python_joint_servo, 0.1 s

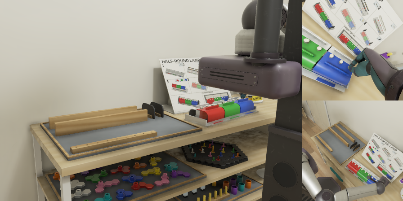R joints 89 94 70 62 -54 42 -51, 474 -476 82, 2 0 -100, 99 10 2, 0, tips 14 42 124, 17 51 126, 6 45 65, -10 42 58, -22 41 53. Torso joints 772. Base. Camera -440 708 369, 81 -54 -22, -55 -83 1
arm.servo_j([1.553, 1.641, 1.227, 1.078, -0.937, 0.726, -0.896])
arm.gripper.move(0.000)
arm.move_thumb(0.014, 0.042, 0.124)
arm.move_index(0.017, 0.051, 0.126)
arm.move_middle(0.006, 0.045, 0.065)
arm.move_ring(-0.010, 0.042, 0.058)
arm.move_little(-0.022, 0.041, 0.053)
torso.move(0.772)
base.move(0.000, 0.000, 0.000)

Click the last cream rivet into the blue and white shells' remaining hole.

arm.servo_j([1.548, 1.640, 1.216, 1.074, -0.941, 0.732, -0.891])
arm.move_thumb(0.015, 0.044, 0.122)
arm.move_index(0.017, 0.048, 0.124)
arm.move_middle(0.006, 0.044, 0.068)
arm.move_ring(-0.010, 0.042, 0.060)
arm.move_little(-0.022, 0.041, 0.055)
torso.move(0.771)
